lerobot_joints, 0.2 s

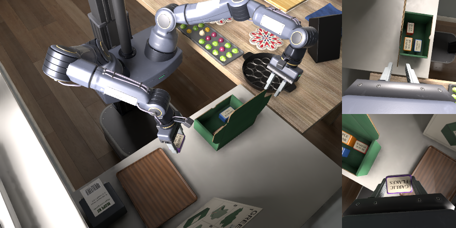R joints 20 41 41 92 -51 52 7, 557 -139 115, 26 17 -95, 54 -84 0, 64. L joints 23 58 60 39 -49 97 -77, 636 259 200, 2 -32 -95, -100 -5 -1, 35. Torso joints 431. Base. Camera 957 -467 1034, -46 34 -82, 61 79 -1
{"right_j1.pos": 20.0, "right_j2.pos": 41.0, "right_j3.pos": 41.3, "right_j4.pos": 92.4, "right_j5.pos": -51.1, "right_j6.pos": 52.2, "right_j7.pos": 7.0, "right_grip.pos": 58, "left_j1.pos": 22.9, "left_j2.pos": 57.9, "left_j3.pos": 59.7, "left_j4.pos": 39.2, "left_j5.pos": -49.3, "left_j6.pos": 97.0, "left_j7.pos": -77.3, "left_grip.pos": 32, "t1.pos": 431.0, "forward.pos": 0.0, "left.pos": 0.0, "turn_left.pos": 0.0}

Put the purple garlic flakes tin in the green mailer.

{"right_j1.pos": 10.1, "right_j2.pos": 42.1, "right_j3.pos": 37.4, "right_j4.pos": 93.3, "right_j5.pos": -55.1, "right_j6.pos": 52.1, "right_j7.pos": 26.0, "right_grip.pos": 44, "left_j1.pos": 23.0, "left_j2.pos": 57.9, "left_j3.pos": 59.8, "left_j4.pos": 39.2, "left_j5.pos": -49.3, "left_j6.pos": 96.9, "left_j7.pos": -77.3, "left_grip.pos": 32, "t1.pos": 431.3, "forward.pos": 0.0, "left.pos": 0.0, "turn_left.pos": 0.0}
